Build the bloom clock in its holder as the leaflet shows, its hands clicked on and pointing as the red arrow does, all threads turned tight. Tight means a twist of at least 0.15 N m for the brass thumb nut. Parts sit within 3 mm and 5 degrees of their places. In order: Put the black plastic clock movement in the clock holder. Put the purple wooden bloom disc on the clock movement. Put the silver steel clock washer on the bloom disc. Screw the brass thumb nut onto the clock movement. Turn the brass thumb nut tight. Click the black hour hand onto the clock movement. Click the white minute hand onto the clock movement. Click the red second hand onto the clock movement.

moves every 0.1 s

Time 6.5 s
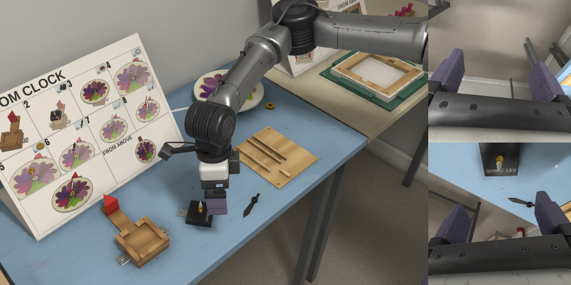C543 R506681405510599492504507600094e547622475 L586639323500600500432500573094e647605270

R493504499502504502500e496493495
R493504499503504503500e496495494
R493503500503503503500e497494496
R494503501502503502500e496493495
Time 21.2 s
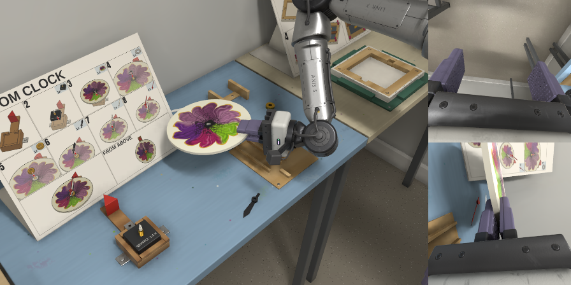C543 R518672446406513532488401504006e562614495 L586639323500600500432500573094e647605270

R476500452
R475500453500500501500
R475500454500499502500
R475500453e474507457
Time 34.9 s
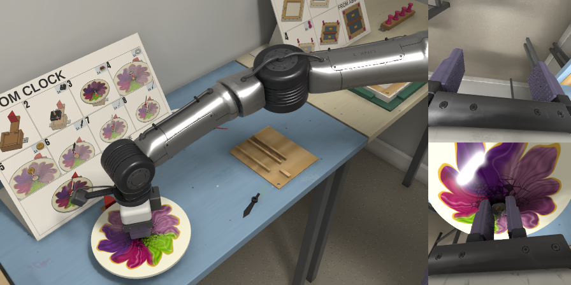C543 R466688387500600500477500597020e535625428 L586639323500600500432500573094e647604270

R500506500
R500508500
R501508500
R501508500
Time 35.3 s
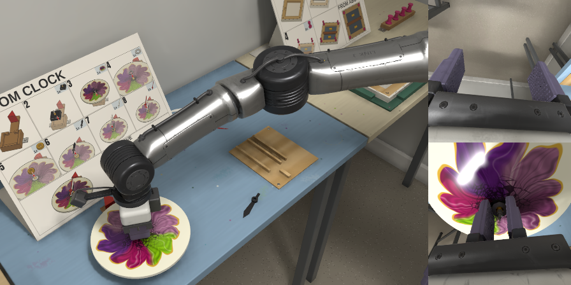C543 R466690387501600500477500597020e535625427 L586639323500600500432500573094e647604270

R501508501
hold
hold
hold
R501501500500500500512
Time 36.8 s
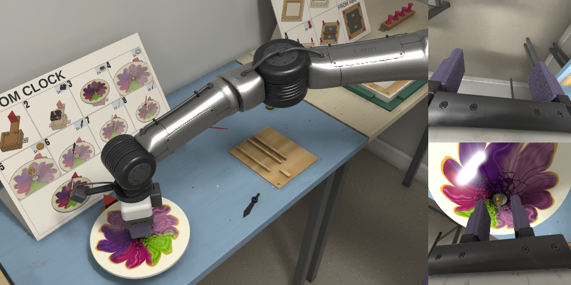C543 R467684388500600500476500597032e535623430 L586639323500600500432500573094e647604270

R516469526500493500500
R524481538500488499500
R529494543500484499500
R531501545500483499500
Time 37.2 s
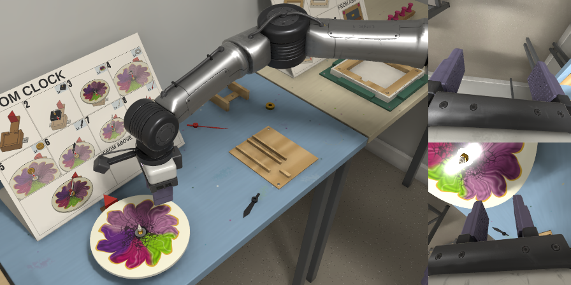C543 R476677402500600501460499592038e538617453 L586639323500600500432500573094e647605270

R531503546500482499500
R531503546499482500500
R531503546499483500500
R531504547500483499500
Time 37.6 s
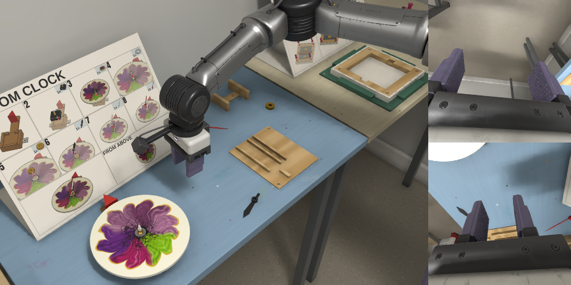C543 R489678422500600500438500578038e548614477 L586639323500600500432500573094e647604270

R530504546500482499500
R530503545500482500500
R530503545500483500500
R531503546500483499500e534491534
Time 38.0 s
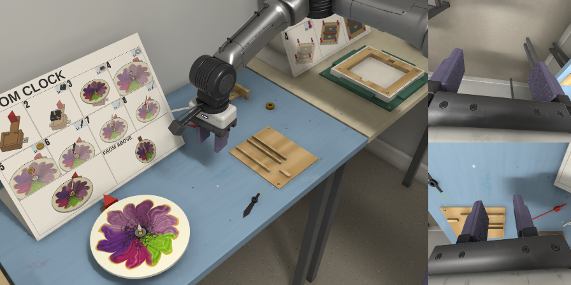C543 R504680444500600500417500556038e561610494 L586639323500600500432500573094e647605270

R531504546500482499500e536492532
R530503545500482500500e538492530
R530503545500483500500e538491526
R530504545500483500500
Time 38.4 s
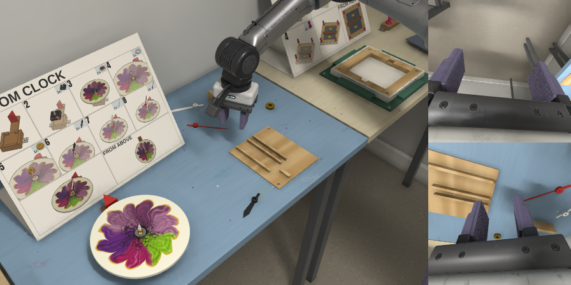C543 R517681464500600500405500532038e578606507 L586639323500600500432500573094e647604270

R531504546500483500500
R531503545500483499500
R530503545500483499500e538492515
R529503545500483500500e539492513
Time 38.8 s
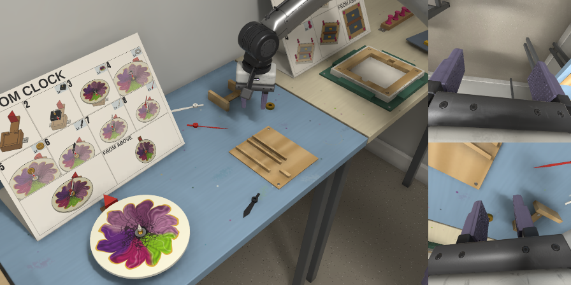C543 R529683482500600500401500510038e595601515 L586639323500600500432500573094e647605270

R530505545500483500500e538493511
R529509542501483500500e533494508
R524514536500484500500e524497505
R516518524500488500500e513503503
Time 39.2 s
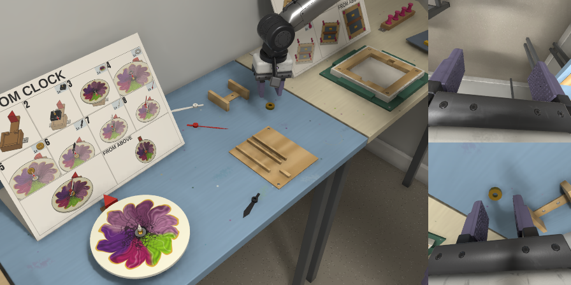C543 R542688502500600500402500483038e609599519 L586639323500600500432500573094e647605270

R508518513500492500500
R503511505
hold
hold
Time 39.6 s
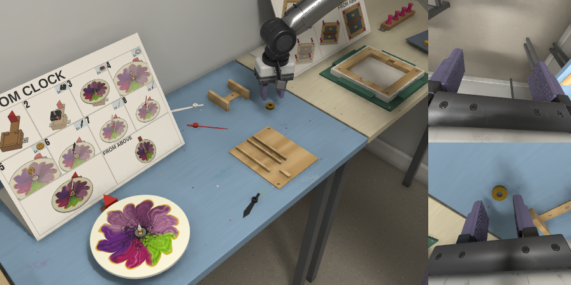C543 R543692504500600500403500478038e610601520 L586639323500600500432500573094e647605270

R500505499500499500500
R500512499500498500500
R500517499500497500500
R500519500
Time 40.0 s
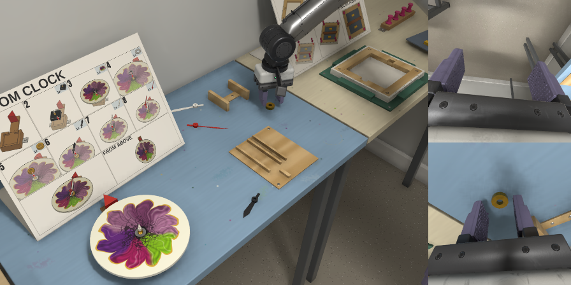C543 R543696503500600500403500475038e608602519 L586639323500600500432500573094e647605270

R500517501
R500512500
hold
R500501500
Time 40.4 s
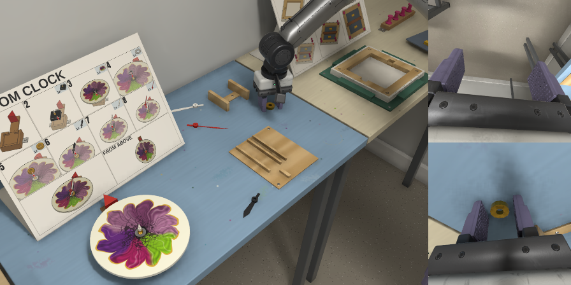C543 R543701503500600500403500474038e605604519 L586639323500600500432500573094e647605270

R500500500500499500462
hold
hold
hold
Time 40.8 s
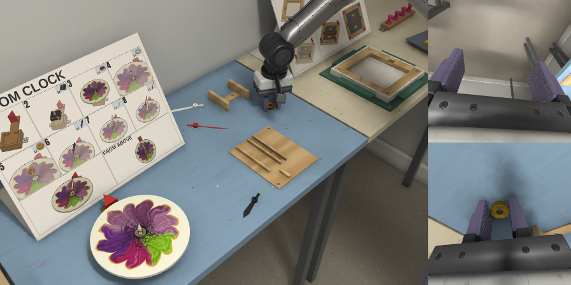C543 R543701503500600500404500474025e605604519 L586639323500600500432500573094e647605270

hold
hold
hold
hold
R500488500e509499502
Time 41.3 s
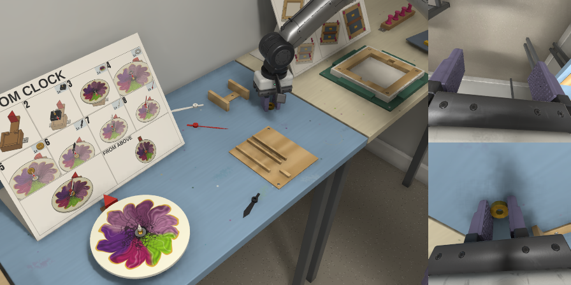C543 R543701503500600500404500474024e605604519 L586639323500600500432500573094e647605270

R498475498
R490468486500496500500
R480469471500492500500
R473477460500487500500
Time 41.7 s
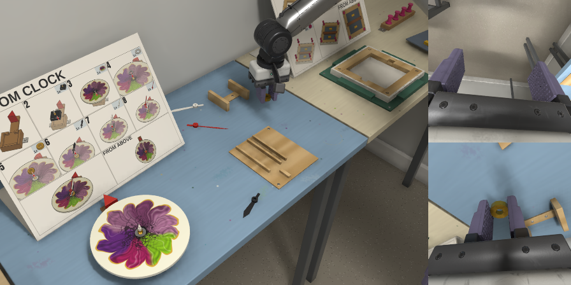C543 R537688495500600500406500466024e605600519 L586639323500600500432500573094e647605270

R469488454500483500500e466507491
R468494452500481500500e461511488
R467495451500481500500e459510485
R468495452500481500500e459508482
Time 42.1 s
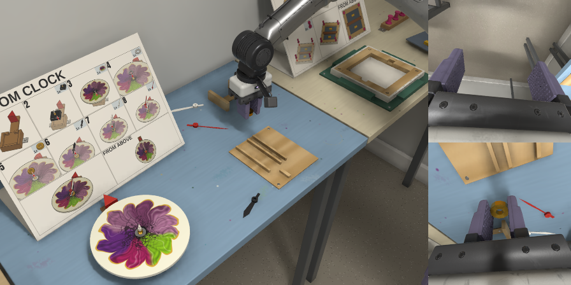C543 R525685477500600500417501444024e589604513 L586639323500600500432500573094e647605270

R468494452500481500500e458510479
R468495452500481500500e460511477
R467495452500481501500
R468496452500481500500
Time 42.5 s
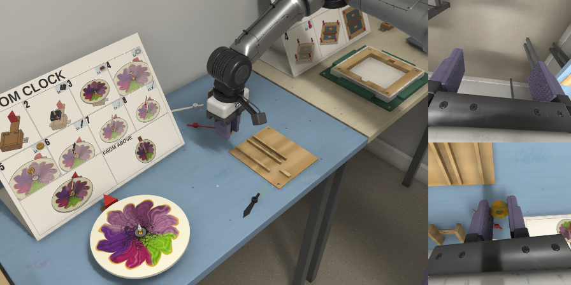C543 R510683453500600501440501420024e571608503 L586639323500600500432500573094e647605270

R468495452500481500500
R468495452500481500500
R468495452500481501500
R468495452499481501500
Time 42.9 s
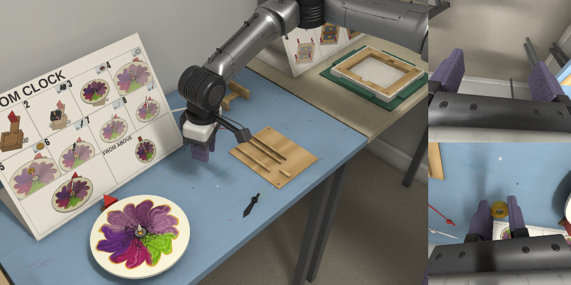C543 R496680431500600500466500406024e555613487 L586639323500600500432500573094e647605270

R468494452500482500500e468505456
R468495452500481500500e470504452
R467494452500481501500e473504450
R468496452500481501500e476505447
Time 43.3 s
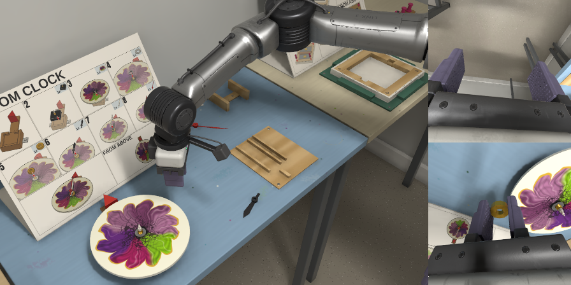C543 R482678410500600500494500400024e542615467 L586639323500600500432500573094e647604270

R468495452500481501500e478504442
R469497454500482500500
R472500458500484500500
R479505469500487501500
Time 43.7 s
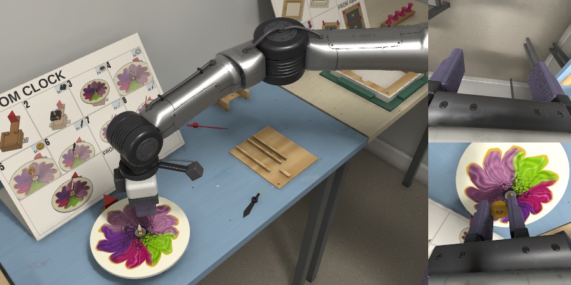C543 R469677391501600500520500402024e535617440 L586639323500600500432500573094e647604270

R487508481500491501500
R494507493
R498503499
hold
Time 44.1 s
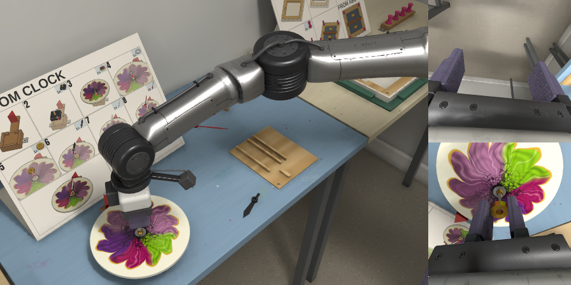C543 R467679387500600500526500403024e534619431 L586639323500600500432500573094e647604270

hold
R500506500
R499512500
R499514500
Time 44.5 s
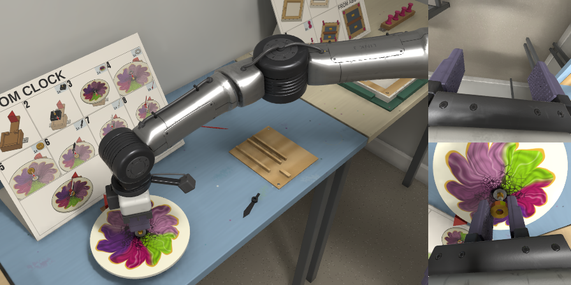C543 R467683387500600500526500403024e534621430 L586639323500600500432500573094e647604270

R500513500
R500512500
R500510500
R500508500
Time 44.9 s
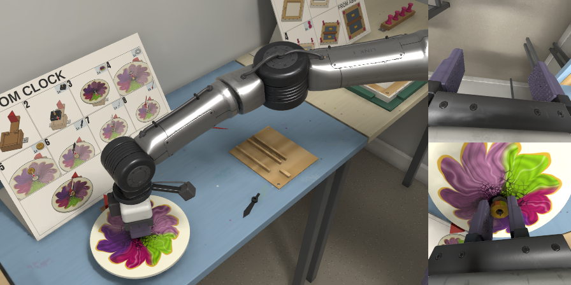C543 R467688387500600500525500403024e535623429 L586639323500600500432500573094e647604270

R500506500
R500504500
R500503500
hold
hold
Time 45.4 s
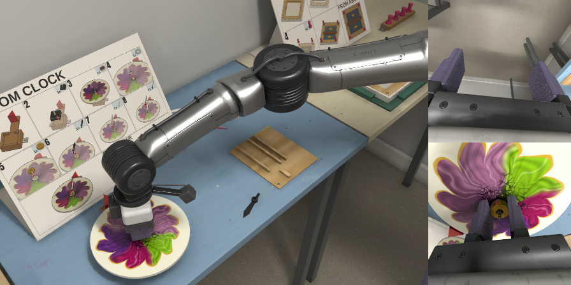C543 R467689387500600500525500403024e535624428 L586639323500600500432500573094e647604270

R500502500500522500500
R500502500500545500500e499498499
R500502500500553500500
R500502500500553500500
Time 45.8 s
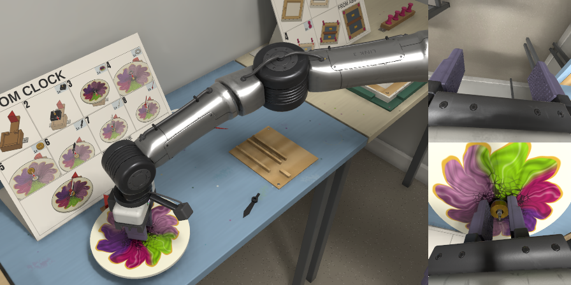C543 R467689387500600500474500404024e535624428 L586639323500600500432500573094e647605270

R500502500501554500500
R500502501501554500500
R500502501500554500500e499499499
R500502501500554500500
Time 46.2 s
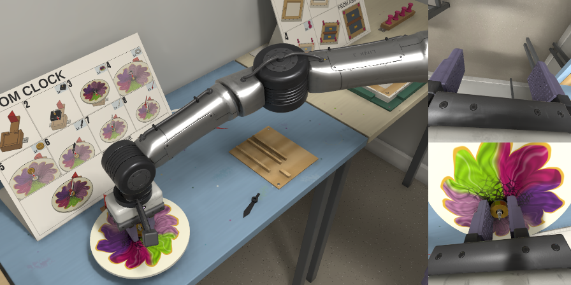C543 R467689387500600500417500444024e535624428 L586639323500600500432500573094e647605270

R500502501501554500500
R500502501501555500500
R500502501500554500500
R500502501500554500500e499498499
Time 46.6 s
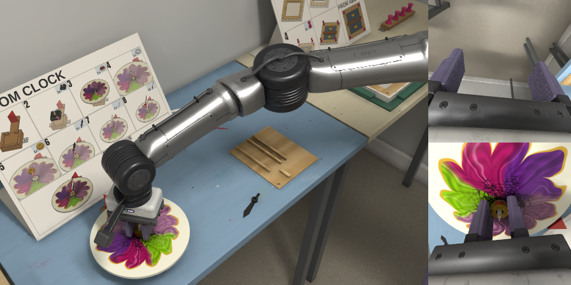C543 R467689387500600500402500521024e535624428 L586639323500600500432500573094e647605270

R500502501501554500500
R500502501501554500500
R500502501500555500500
R500502501500554500500
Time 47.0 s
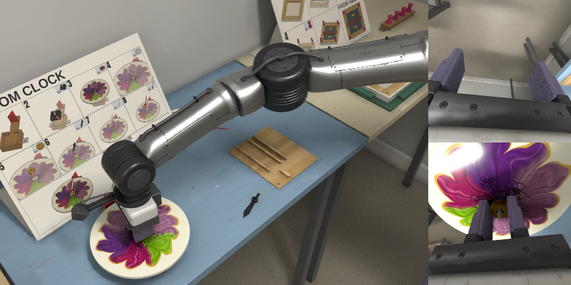C543 R467689387500600500457500590024e535624428 L586639323500600500432500573094e647605270

R500502501501554500500e501498499
R500502501501554500500
R500502501500554500500
R500502501500554500500
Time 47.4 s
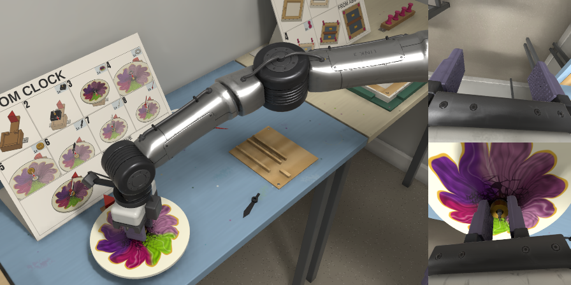C543 R467689387500600500535500594024e535624428 L586639323500600500432500573094e647605270

R500502500501554500500
R500502500501554500500e501498498
R500502500500554500500
R500502501500554500500
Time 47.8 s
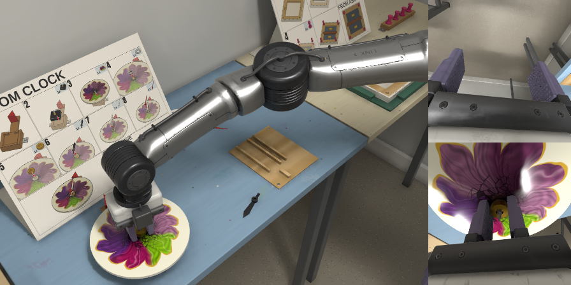C543 R467689387500600500592500539024e535623427 L586639323500600500432500573094e647605270

R500502501501554500500
R500502501501554500500e500498498
R500502500500554500500
R500502500500550500510
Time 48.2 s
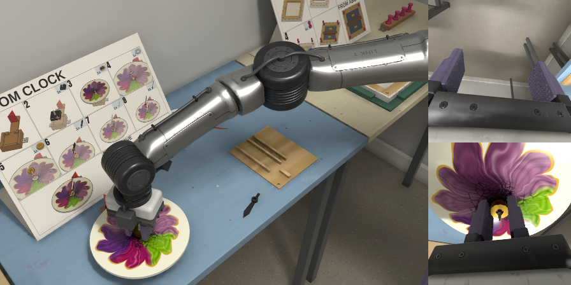C543 R467689387500600500592500460024e535623427 L586639323500600500432500573094e647605270

R500502501500532500509
hold
hold
hold
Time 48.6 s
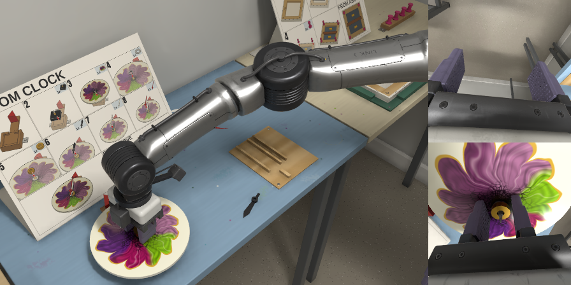C543 R466690387500600500577500436034e535623427 L586639323500600500432500573094e647605270

hold
R500500499500497500500
R500500500500478500500
R501500500500457500500
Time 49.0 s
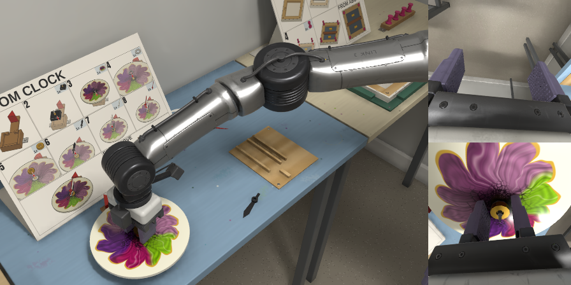C543 R467690387500600500585500448033e535624427 L586639323500600500432500573094e647605270

R500500500500447500500e500499500
R500500500500446500500
R500499500500445500500
R500500500500446500500
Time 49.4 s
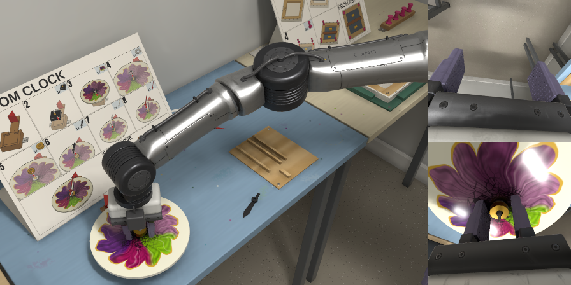C543 R467690387500600500597500526033e535624428 L586639323500600500432500573094e647605270

R500500500500446500500e499499499
R500500500500446500500
R500500500500445500500
R500501500500446499500
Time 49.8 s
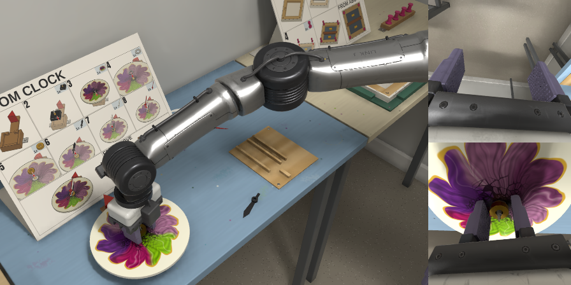C543 R467690387500600500547500589033e535624428 L586639323500600500432500573094e647605270

R500500500500446499500e501499498
R500500500500446500500
R499499500500446500500
R500500500500446500500
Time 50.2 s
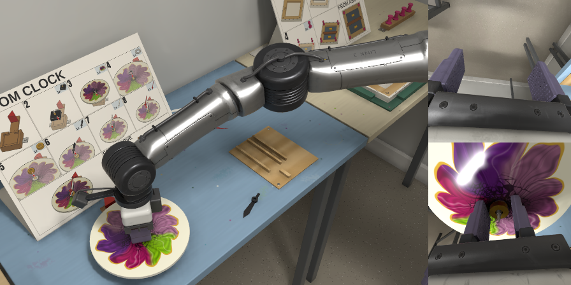C543 R467690387500600500477500597033e535624428 L586639323500600500432500573094e647605270

R500500500500446500500
R500500500500446500500e499498499
R500501500500445500500
R500500500500446500500
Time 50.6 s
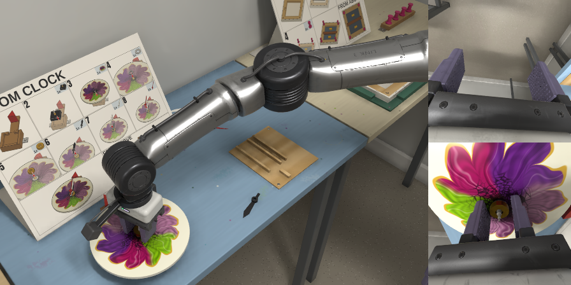C543 R467690387500600500408500540033e535624428 L586639323500600500432500573094e647604270

R500500500500446499500
R500500500500446499500
R500500500500446500500e500498501
R500500500500446500500
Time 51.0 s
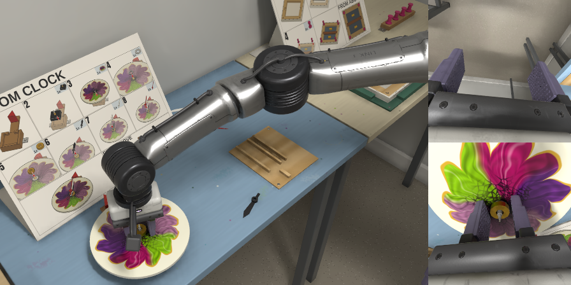C543 R467690387501600500405501470033e535624427 L586639323500600500432500573094e647605270

R500500500500446500500
R500500500500445500500
R500500500500446500500
R500500500500446500500e500498501
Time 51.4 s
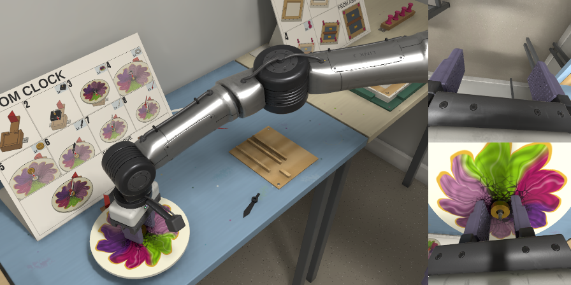C543 R467690387500600501458501409033e535625428 L586639323500600500432500573094e647605270

R500500500500446500500
R500500500500450499500
R500501500500468499500
hold
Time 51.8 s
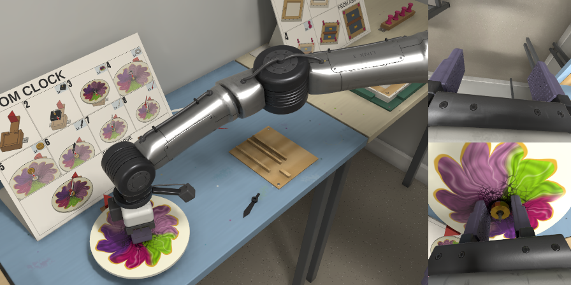C543 R467690387501600501534501406033e535625427 L586639323500600500432500573094e647605270

hold
R500499500500500500467
hold
R500500500
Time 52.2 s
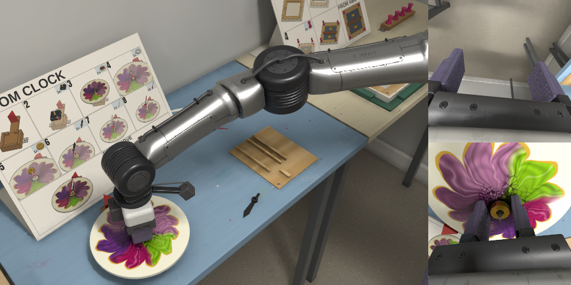C543 R467690387501600501535501406033e535625427 L586639323500600500432500573094e647605270

hold
hold
hold
hold
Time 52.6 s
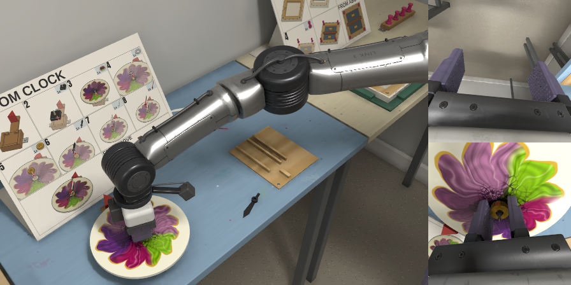C543 R467690387501600501535500406024e535625427 L586639323500600500432500573094e647605270

hold
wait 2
R500500500500522501500
R500500500500543501500e500497502
R500500501500550500500
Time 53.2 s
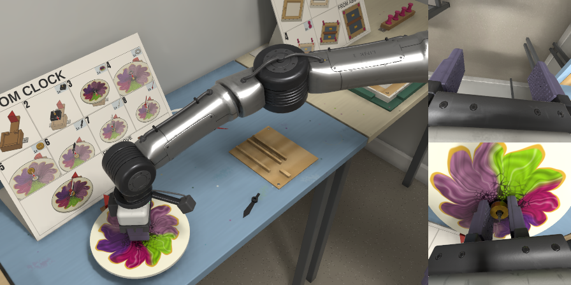C543 R467690387500600500495500400024e535624428 L586639323500600500432500573094e647605270

R500500500500550500500
R500500500500551500500
R500500500500551500500
R499500501501550501500e500497500
